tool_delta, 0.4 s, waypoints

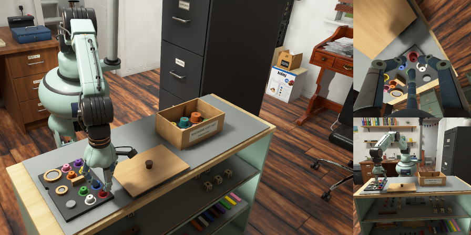R -183 639 652, 0 100 -1, -48 -1 -88, 29, tips 0 -22 146, 20 11 147, -20 11 147. Base. Camera 1506, 3 52 85, 100 -6 0

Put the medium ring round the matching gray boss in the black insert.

R504429451500500500528t500486500i512507500m488507500 B500500500
